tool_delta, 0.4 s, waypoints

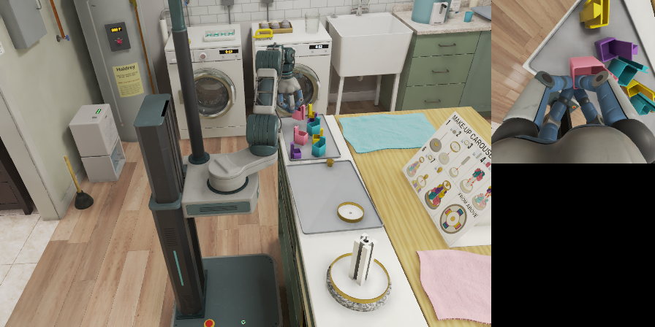R 175 871 1633, 13 98 -11, 5 -12 -99, 5, tips 0 -12 157, 13 0 157, 0 12 157, -9 0 157. Base. Camera 961, -3 59 81, 100 5 0

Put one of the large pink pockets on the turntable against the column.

R494608471500500500495t500511494i481500490m500481489r517500490 B500500500
